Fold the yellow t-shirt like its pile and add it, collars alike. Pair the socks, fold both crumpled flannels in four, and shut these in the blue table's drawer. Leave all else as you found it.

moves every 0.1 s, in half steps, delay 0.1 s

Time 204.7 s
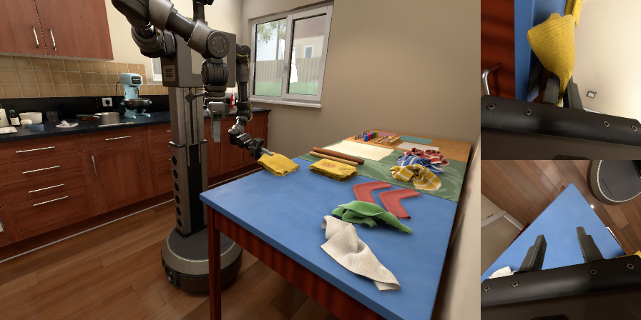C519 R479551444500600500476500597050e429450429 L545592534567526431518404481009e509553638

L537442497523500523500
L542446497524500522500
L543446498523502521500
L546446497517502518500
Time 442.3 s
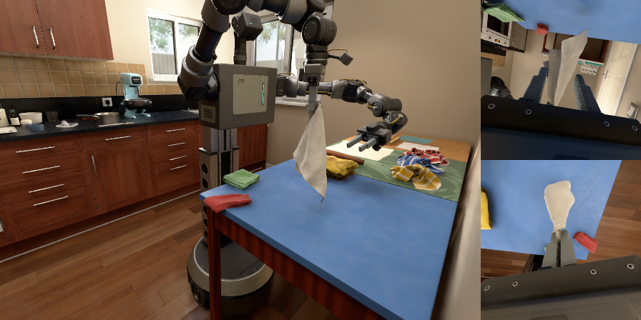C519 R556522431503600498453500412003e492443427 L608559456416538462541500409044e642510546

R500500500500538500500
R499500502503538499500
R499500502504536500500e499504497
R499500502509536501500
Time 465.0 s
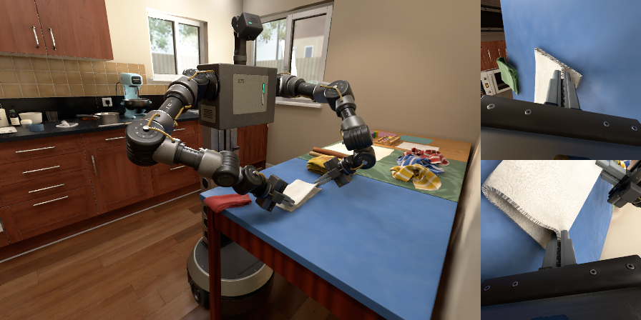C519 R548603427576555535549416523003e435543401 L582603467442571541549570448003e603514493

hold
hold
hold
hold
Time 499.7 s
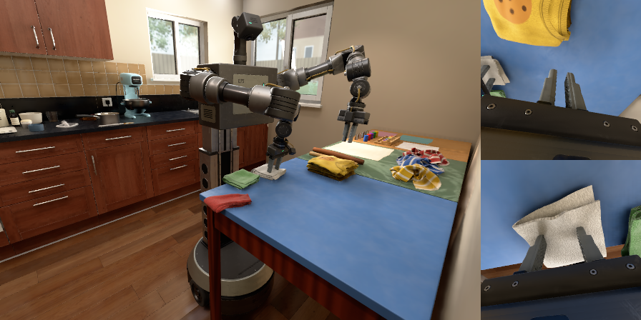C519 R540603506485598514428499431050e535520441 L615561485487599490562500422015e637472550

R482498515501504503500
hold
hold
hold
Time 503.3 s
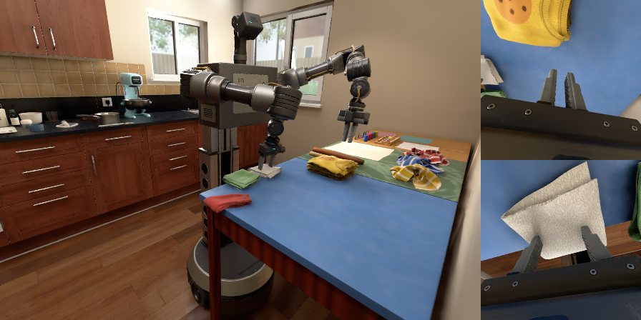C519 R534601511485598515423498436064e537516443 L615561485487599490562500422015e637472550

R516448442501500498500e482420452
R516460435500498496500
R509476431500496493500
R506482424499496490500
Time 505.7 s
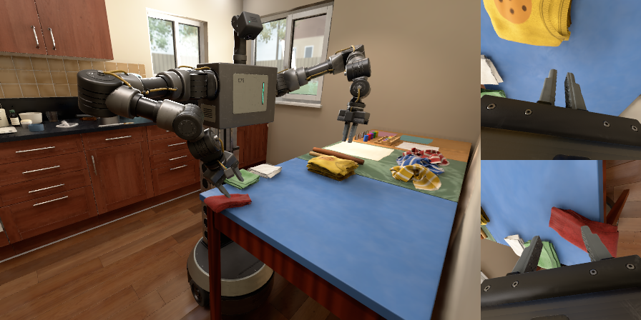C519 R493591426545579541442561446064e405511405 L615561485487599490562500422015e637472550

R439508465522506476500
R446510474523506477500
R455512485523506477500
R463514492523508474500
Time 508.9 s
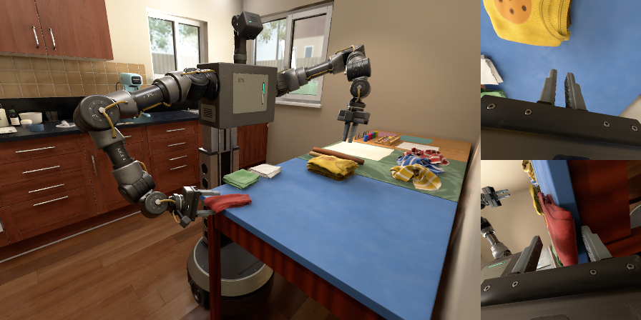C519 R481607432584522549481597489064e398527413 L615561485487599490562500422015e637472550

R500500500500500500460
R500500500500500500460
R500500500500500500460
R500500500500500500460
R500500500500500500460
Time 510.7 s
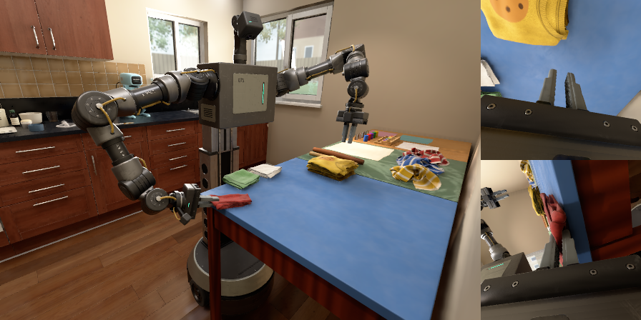C519 R482603432583527549477596486007e395522413 L614562483494599487562494422030e636471547

R516446500491500515500 L482510475493502470500
R517448499491500515500 L484510476493502470500
R519450500492502516500 L486512480490506478500
R522450499491504518500 L486512480486510485500
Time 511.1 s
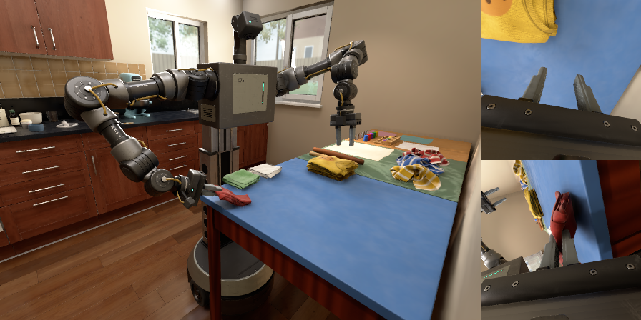C519 R485593431580538546467592481007e390514417 L610564478513598482557478421045e631469537

R525450501491504518500 L485512482483512490500
R528450500490504517500 L485510482482512491500
R528452500491504518500 L487512483482512491500
R527452498491504518500 L487512483483514490500
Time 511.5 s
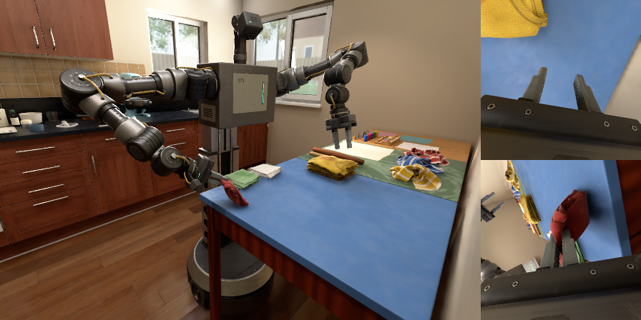C519 R490583432576550541455586477007e387510419 L608566475517594470549465420045e632472535

R529454499491504518500 L487512483483514490500
R533454499490504517500 L487512483482512491500
R537454501490506517500 L489514487484512492500
R535456500491506518500 L493514489484512492500e505520499
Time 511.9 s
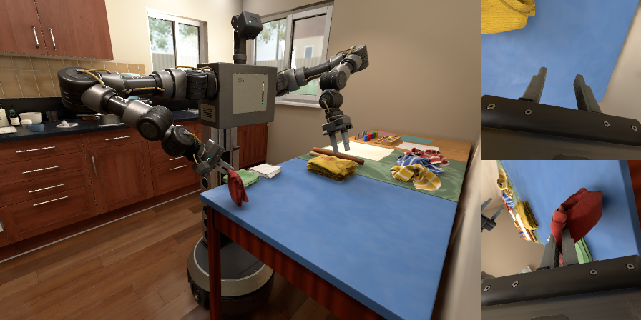C519 R496574431571562535445579473007e389509417 L605569471520588457539453421045e633476534

R532460501492504516500 L494512491485512491500
R529468499492504514500 L494510494486510492500
R523474500494502510500 L496506495490508494500
R517482499496502507500 L498506499493504496500
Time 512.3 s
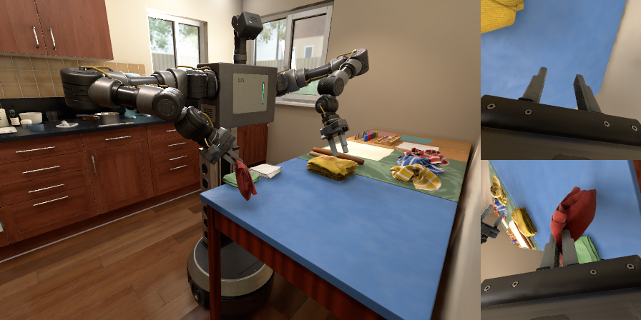C519 R502567431566569530437572471007e395508412 L604571470521583448531444423045e634479534

R509490501
hold
hold
hold
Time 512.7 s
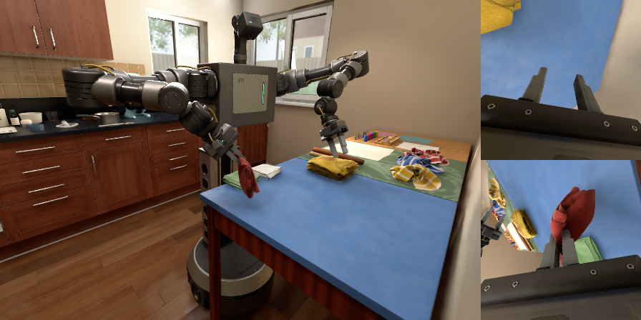C519 R503566431565571529436571471007e396508411 L604571470521582447530443424045e634480534

hold
hold
hold
hold
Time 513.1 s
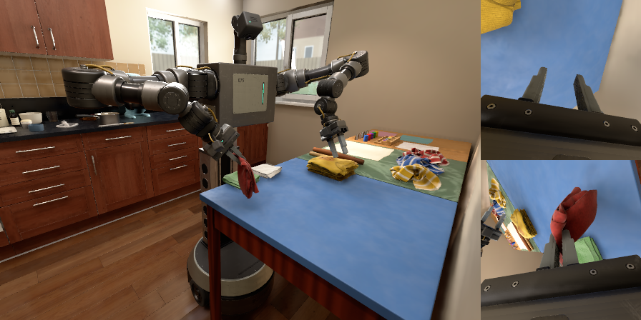C519 R503566431565570529436571471007e396508411 L604571470521582447530443424045e634480534

hold
hold
hold
hold
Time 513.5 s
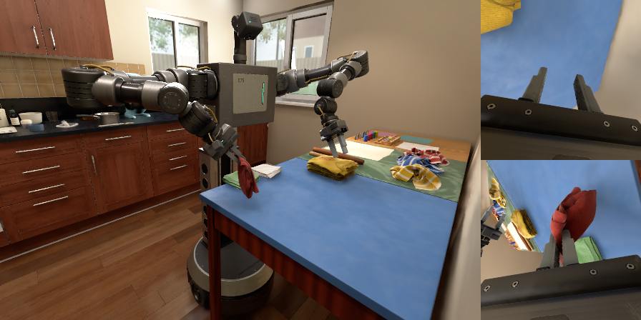C519 R503566431565570529436571471007e396508411 L604571470521582447530443424045e634480534

hold
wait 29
B498500500
B493500500
B484500501
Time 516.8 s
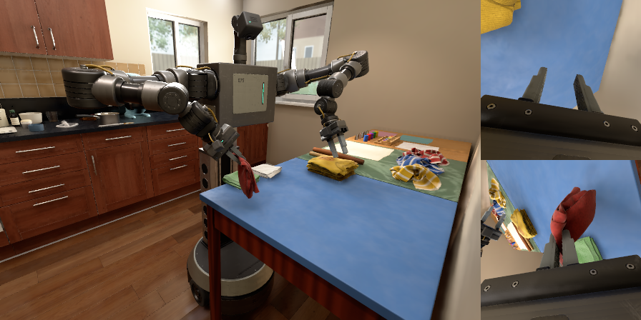C519 R503566431565570529436571471007e396508412 L604571470521582447530443424045e633480535

B474500502
B464500502
B457500502
R498498503499502502500 B450500502
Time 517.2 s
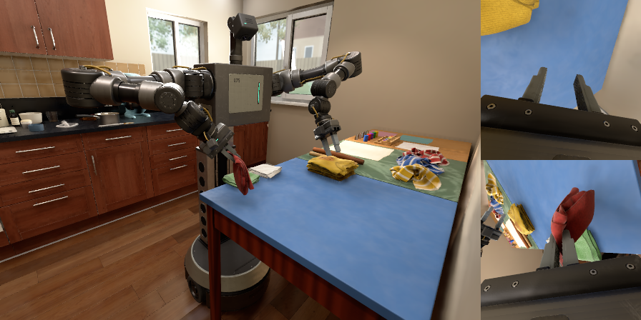C519 R496566440564571530436571471007e387508422 L596571480521582447531443424045e624480546

B443500503
B437500503
B434500504
B432500504
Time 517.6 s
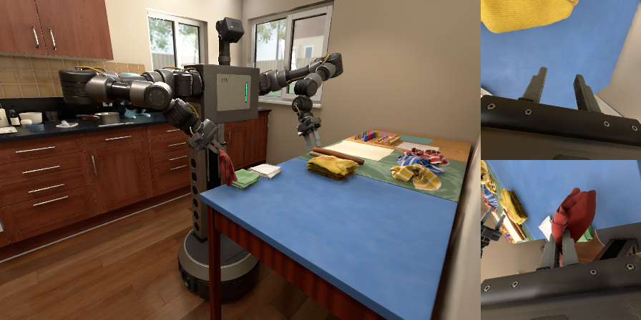C519 R480566459564571530436571470007e371508440 L580571499522582447531443424045e607480567

B428500504
B428500504
B430500504
B433500504
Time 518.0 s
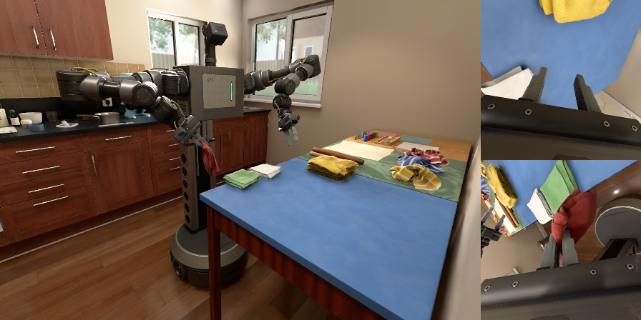C519 R461566482564571530436571470007e353508461 L561571523523582447532443424045e587480590

B435500504
B441499504
B447500503
B454500501
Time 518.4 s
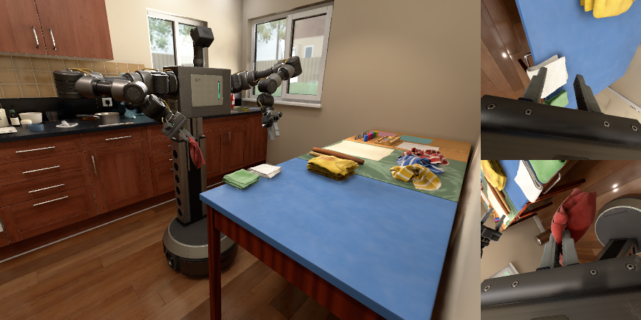C519 R444566502564571531436571469007e337508479 L543571544523582448533443425045e569480611

B462500501
B470500502
B479500501
B488500501
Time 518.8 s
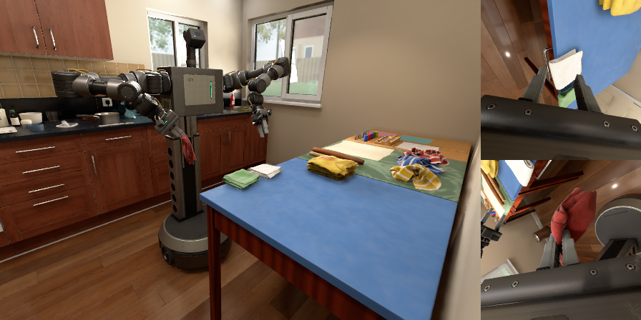C519 R434566513563571531436571469007e328508489 L533571556524582448533443425045e560480621

hold
hold
hold
hold
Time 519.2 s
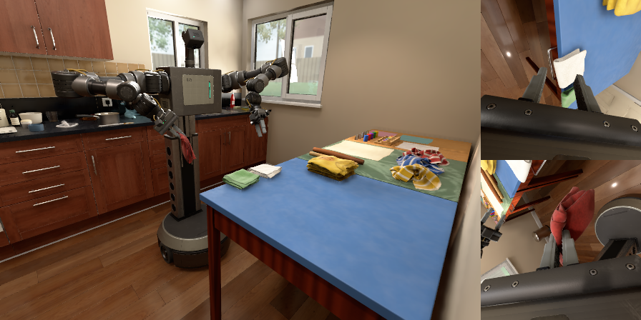C519 R433566514563571531436571469007e327508489 L532571557523582448533443425045e559480622

hold
hold
hold
hold
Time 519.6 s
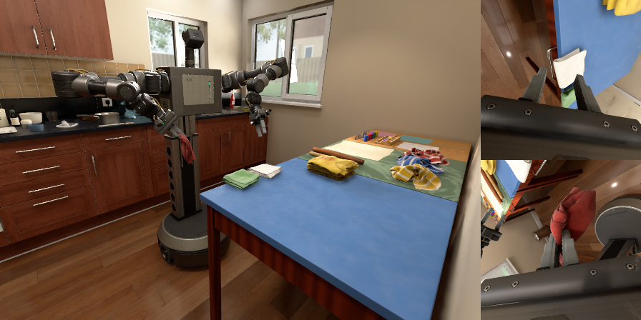C519 R433566514563571531436571469007e327508489 L532571557524582448533443425045e559480622

hold
hold
L496514502495502497500
L493534500489504495500
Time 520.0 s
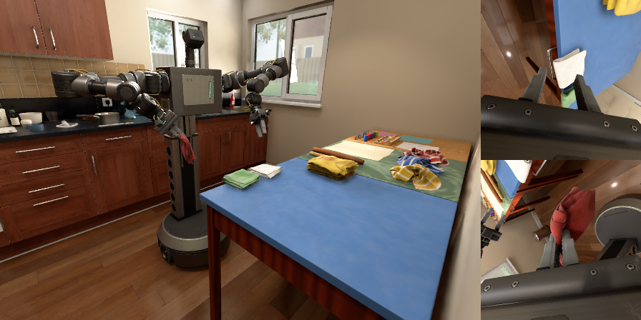C519 R433566514563571531436571469007e327508489 L532571557524582448533443425045e560481622

L488558497483506494500
L484570495476506493500
L484572495476506493500
L484564495478506494500e525642571
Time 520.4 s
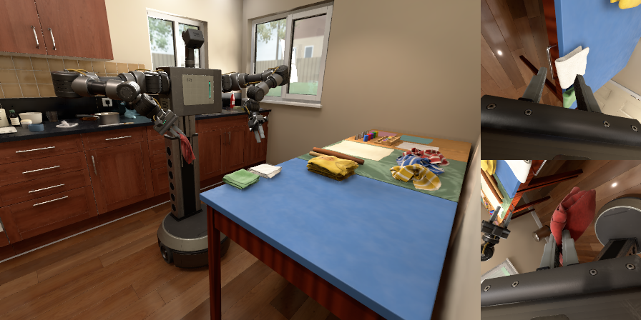C519 R433566514563571531436571469007e327508489 L529582556525574437528433431045e564501625

L486556492481506493500
L489548491481506493500
L492544490481504493500
L495540492483504494500
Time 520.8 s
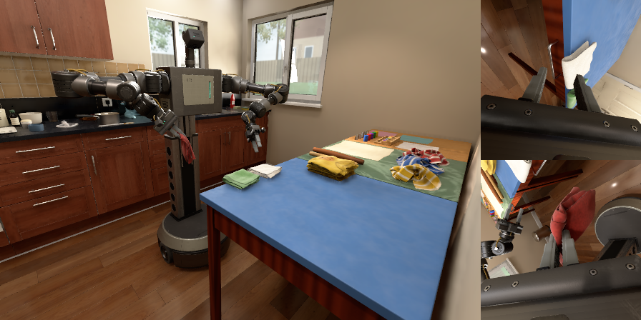C519 R433566514563571531436571469007e327508489 L526594554525565428522424439045e565530642

L496544488479504492500e452644567
L495556481473506491500e439642550
L496568476470504489500e431630529
L494568471465504488500e435602503
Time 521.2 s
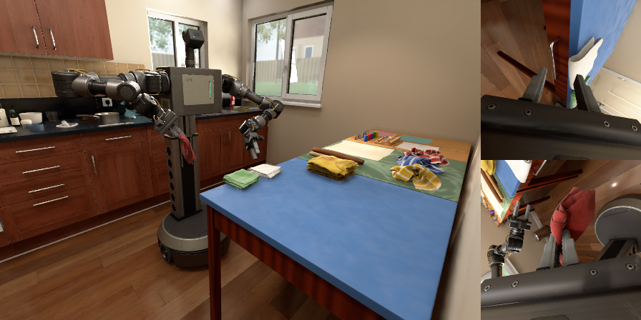C519 R433566514563571531436571469007e327508489 L525604552525554419517416449045e556555652

L492568467465504488500
L491568462465506488500
L492560460467506489500
L492554463470504491500
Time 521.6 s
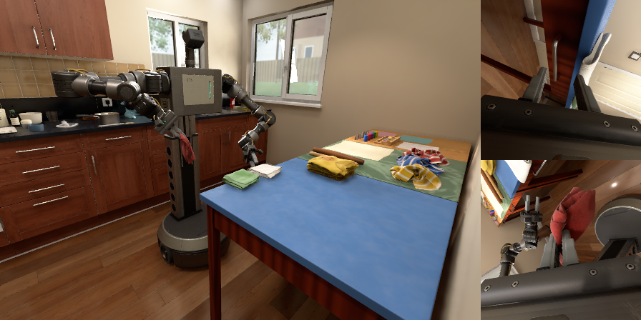C519 R433566514563571531436570469007e327507489 L523618545525533409509406468045e544570648

L495540469476502493500
L494530475483502494500
L496518484490502497500
hold
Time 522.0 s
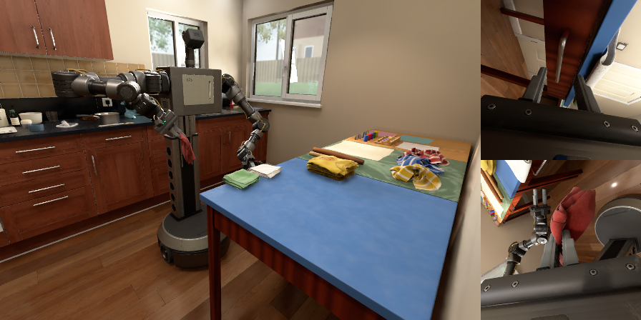C519 R433566514563571531436571469007e327507489 L522626539525518405505402482045e535577644

L501502498
hold
hold
hold
L504500493498500499500
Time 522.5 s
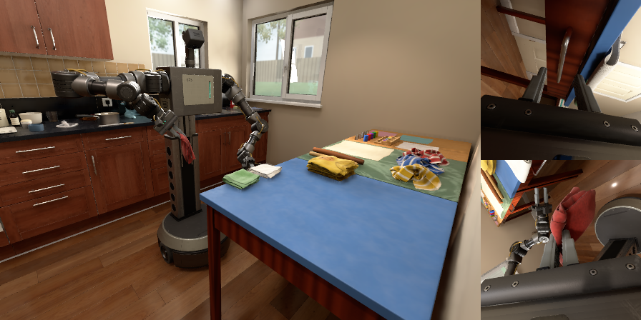C519 R433566514563571531436571469007e327507489 L522626539524518405504402483045e535577644

L511502486
L517506475496500500500
L520506467496500500500e494500471
L520506463496500500500
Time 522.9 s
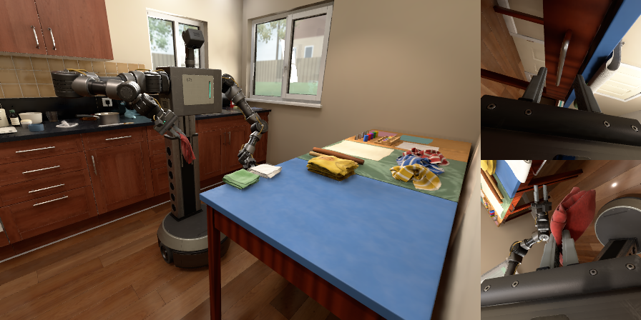C519 R433566514563571531436570469007e327508489 L525627535524515404504401485045e534578641

L521506461496500500500
L518506462496500500500
L518506462497500498500
L514504462
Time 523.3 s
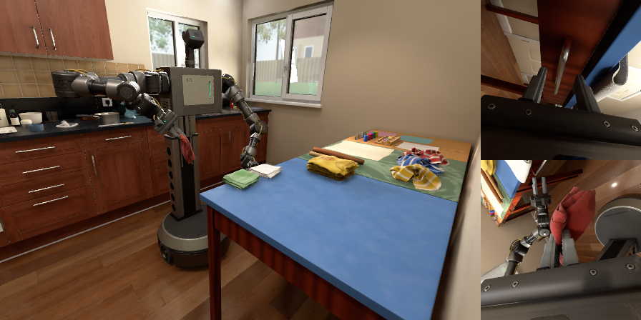C519 R433566514563571531436571469007e327508489 L529628527524512404503401488045e531579635

L512506461
L510504464
L507504469
L505502477
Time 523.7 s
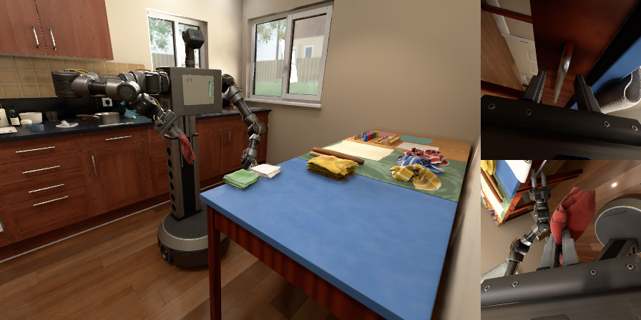C519 R433566514563571531436571469007e327508489 L531629520524512404503401488045e528579629

L504502481
hold
L502500497
hold
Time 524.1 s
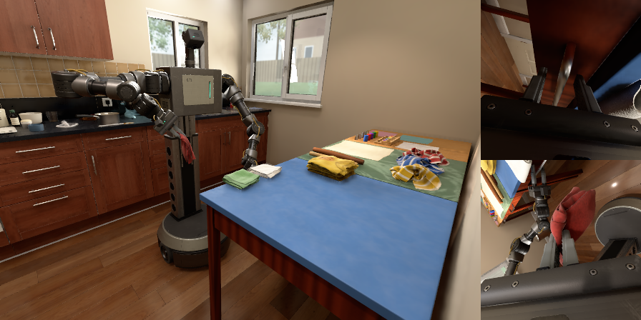C519 R433566514563571531436571469007e327508489 L531630517525512404503401488045e527579627

hold
L500500500500500500460
L500500500500500500460
L500500500500500500460
L499500502500500500471
hold
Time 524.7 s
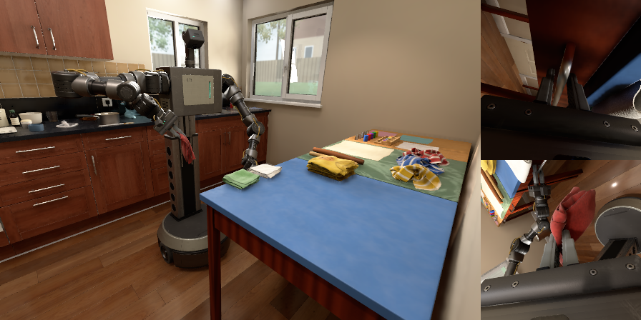C519 R433566514563571531436571469007e327508489 L531630517525512404503401488013e527579627

hold
hold
hold
hold
hold
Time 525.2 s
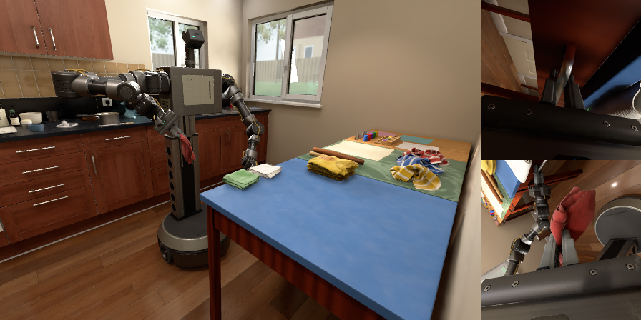C519 R433566514563571531436571469007e327508489 L531630517525511404505401490012e526580627

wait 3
L495498504
L493498508
L490498508
L490498508
L490498508
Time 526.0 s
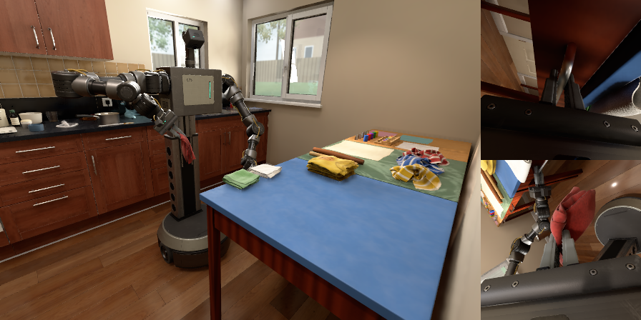C519 R433566514563571531436570469007e327508489 L530630519525511404505401490012e526580628

L490498508
L490498508
L490498508
L490498508
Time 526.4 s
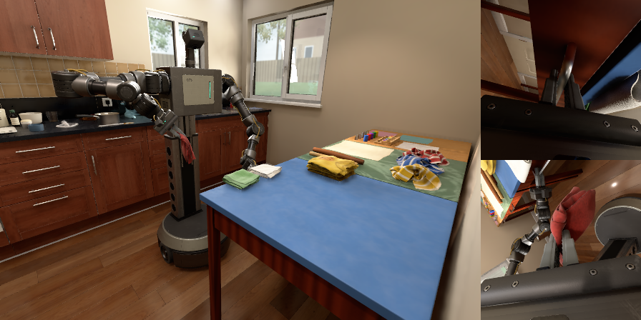C519 R433566514563571531436570469007e327508489 L529630520525511404505401490012e527580630

L493498508
hold
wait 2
L495498504
L489498510
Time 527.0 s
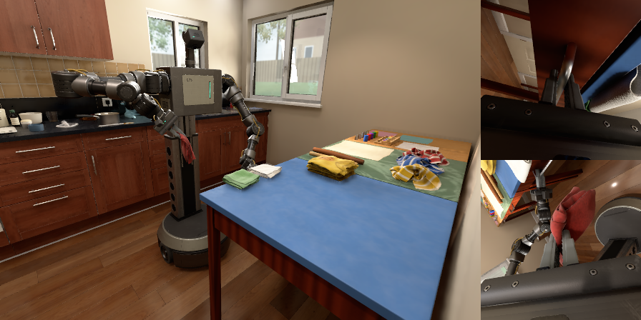C519 R433566514563571531436570469007e327508489 L528630521525511404505401490012e527580630

L481498519502500497500
L475498527501500498500
L470498531
L466498533
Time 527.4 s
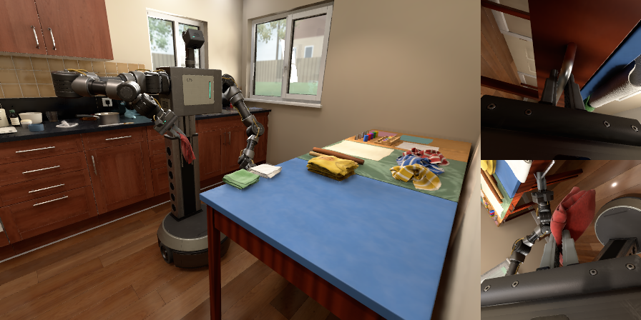C519 R433566514563571531436571469007e327508489 L524630525525511404505401490012e526582634

L466498533501500498500
L466498533
L467498531
L467498531
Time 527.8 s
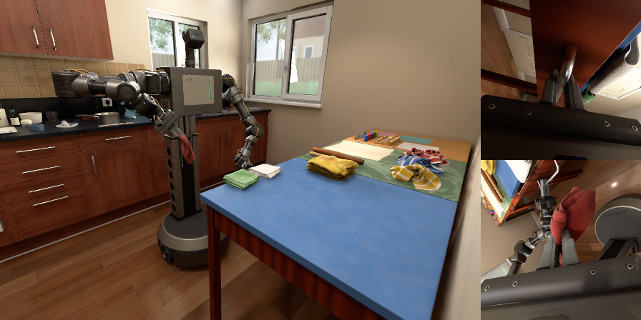C519 R433566514563571531436570469007e327508489 L518630531525510404506401491012e525584638

L467498531501502498500
L466498533
L466498533
L466498533501500498500
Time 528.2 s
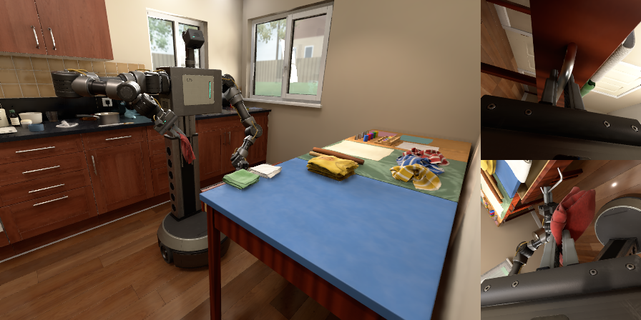C519 R433566514563571531436571469007e327508489 L512630537525510404506401491012e524585643

L466498533
L466498533
L470498531
L473498526
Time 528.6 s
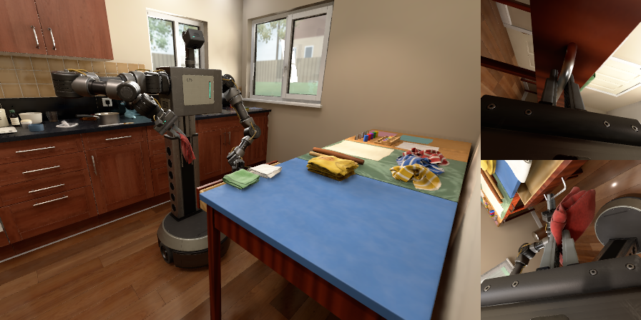C519 R433566514563571531436570469007e327508489 L506630544525510404506401492012e521587647

L478498522
L482498517
L488498512
hold
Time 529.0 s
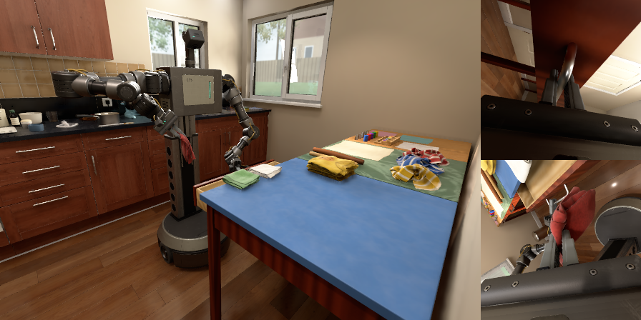C519 R433566514563571531436570469007e327508489 L502630548525510404506401492012e520588649

L496498502
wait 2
L496498502
L492498505
L489498510
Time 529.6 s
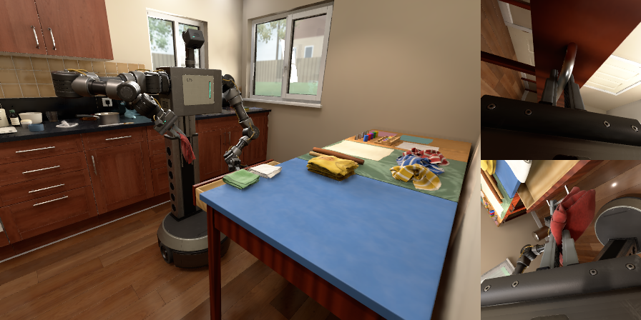C519 R433566514563571531436570469007e327508489 L502630548525510404506401492012e520589650

L489498510
L489498510
L489498510
L489498510
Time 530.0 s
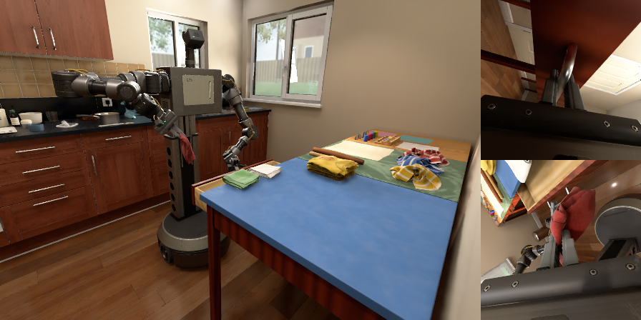C519 R433566514563571531436571469007e327508489 L500630550525510404506401492012e519589651

L489498510
L489498510
L489498510
L489498510
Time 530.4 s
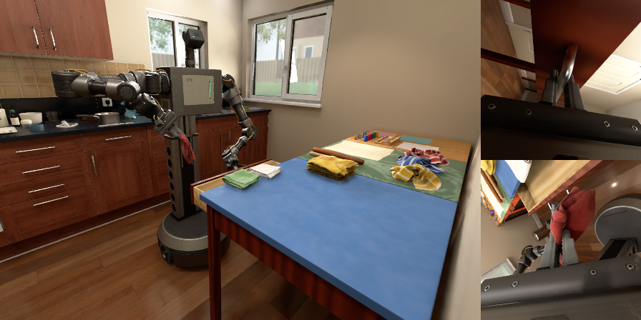C519 R433566514563571531436570469007e327508489 L498630552525510404506401492012e518590652

L489498510
L489498510
L489498510e493502515
L489498510e492504516
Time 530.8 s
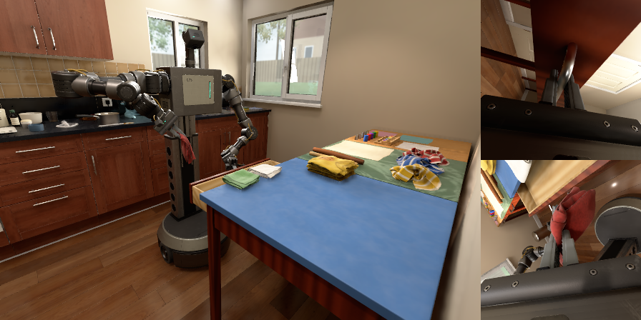C519 R433566514563571531436570469007e327508489 L496630553525510404506401492012e517590654

L488498512e492504516
L488498512
L489498510
L489498510
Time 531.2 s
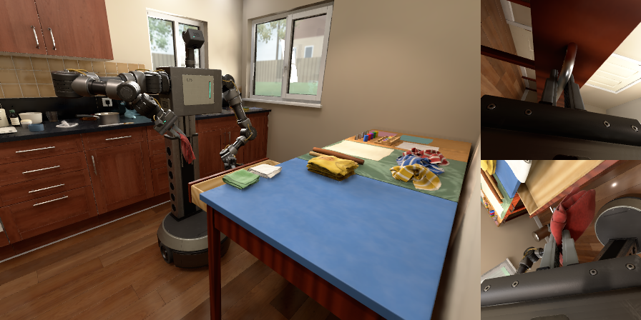C519 R433566514563571531436570469007e327508489 L495630555525510404506401492012e515591656

L489498510
L489498510
L489498510
L489498510
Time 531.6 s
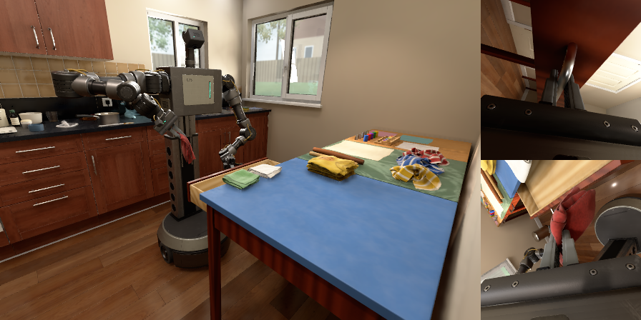C519 R433566514563571531436570469007e327508489 L493630557525510404506401492012e514592657

L489498510e493502515
L488498512e492504516
L488498512e492504516
L488498512e494502513
